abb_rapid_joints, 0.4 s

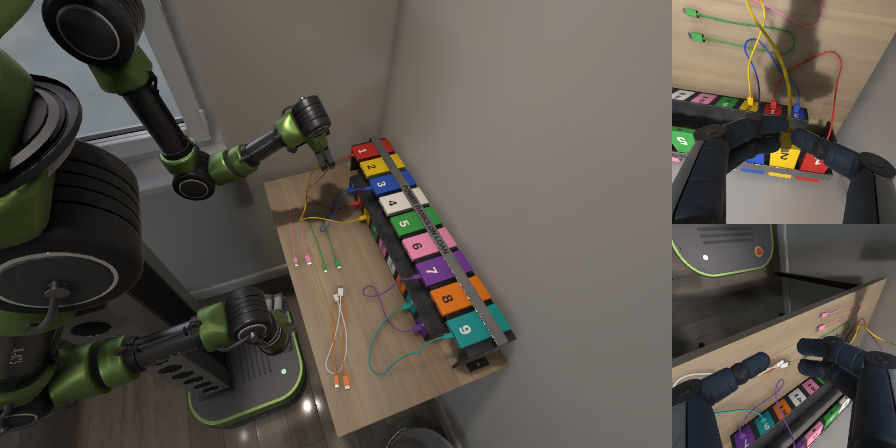R joints -3 -46 135 -8 -79 -78, 231 -157 120, 24 53 -81, -1 84 55, 25, tips 0 -22 129, 12 20 130, -12 20 131. L joints -10 -2 123 -42 -112 -92, 464 221 219, 23 -5 -97, -4 100 -6, 5, tips 0 15 129, 12 -5 131, -12 -10 130. Torso joints 728. Base. Camera 254 -455 910, 20 54 -82, 94 -33 1
T_ROB_R: MoveAbsJ [-2.6,-46.4,135.4,-8.3,-78.5,-78.4], vmax, fine, tool0;
T_ROB_R: g_MoveTo 25.0;
T_ROB_R: Set_thumb [0.0,-21.8,129.4];
T_ROB_R: Set_index [11.5,20.4,130.4];
T_ROB_R: Set_middle [-11.5,20.1,130.8];
T_ROB_L: MoveAbsJ [-10.0,-1.6,123.1,-41.8,-111.6,-91.8], vmax, fine, tool0;
T_ROB_L: g_MoveTo 5.4;
T_ROB_L: Set_thumb [0.0,15.3,128.5];
T_ROB_L: Set_index [11.5,-4.6,131.2];
T_ROB_L: Set_middle [-11.5,-9.9,130.5];
Set_torso [727.9];
Set_base [0.0,0.0,0.0];

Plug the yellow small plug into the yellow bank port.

T_ROB_R: g_MoveTo 24.7;
T_ROB_R: Set_thumb [0.0,-21.9,129.4];
T_ROB_R: Set_index [11.5,20.4,130.3];
T_ROB_R: Set_middle [-11.5,19.7,130.7];
T_ROB_L: MoveAbsJ [-6.5,11.5,94.5,-40.5,-108.3,-91.1], vmax, fine, tool0;
T_ROB_L: g_MoveTo 0.0;
T_ROB_L: Set_thumb [0.0,11.9,126.8];
T_ROB_L: Set_index [11.5,-0.6,128.9];
T_ROB_L: Set_middle [-11.5,-7.3,129.4];
Set_base [0.2,0.0,0.0];
